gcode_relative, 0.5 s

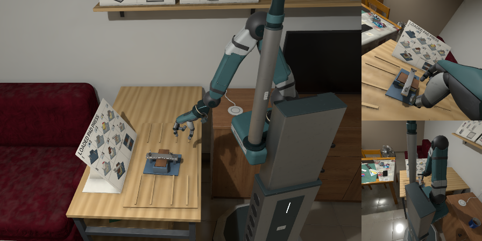R 165 420 214, -13 13 -98, 49 87 5, 30, tips 15 15 124, 15 78 125, 7 43 74. Base. Camera -806 596 1099, 77 -13 -63, -20 -98 -4

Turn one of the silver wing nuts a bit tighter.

M2
